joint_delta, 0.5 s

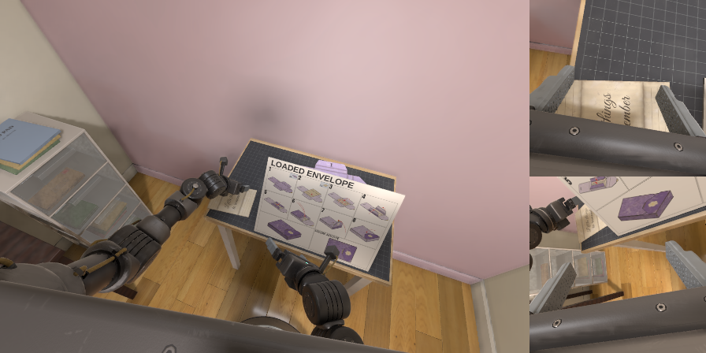R joints -13 9 -50 122 32 -53 -148, 360 -15 177, 66 39 -64, -8 -81 -58, 110. L joints 26 14 -28 59 -18 -35 -150, 660 215 45, 61 -17 -77, -27 -96 0, 100. Torso joints 944. Base. Camera 123 12 832, 60 9 -80, 15 -99 0

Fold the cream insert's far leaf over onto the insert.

R500500501500499500503500 L511488490444516534491500 B500500500
